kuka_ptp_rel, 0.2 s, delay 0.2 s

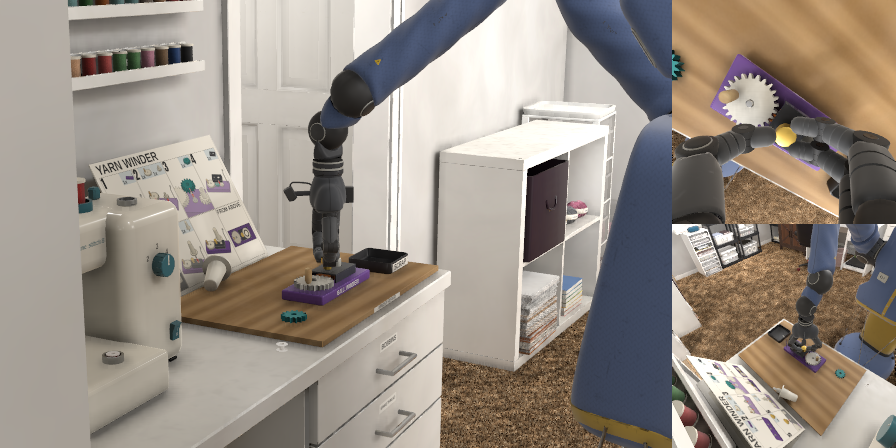R joints 138 0 -146 100 -29 39 -128, 771 24 850, 0 0 -100, 71 -71 0, 14, tips 0 -20 158, 15 17 159, -15 16 159. Torso joints 457. Camera -576 1587 1426, 63 -74 -23, -76 -65 0

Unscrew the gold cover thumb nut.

PTP_REL {A1 -1.28, A2 1.59, A3 2.80, A4 -0.51, A5 -4.56, A6 -0.24, A7 13.85}
GRIP(19.3)
SET_thumb({thumb_x 0.0, thumb_y -2.1, thumb_z 0.4})
SET_index({index_x 0.0, index_y 4.2, index_z 0.4})
SET_middle({middle_x 0.0, middle_y 4.1, middle_z 0.3})
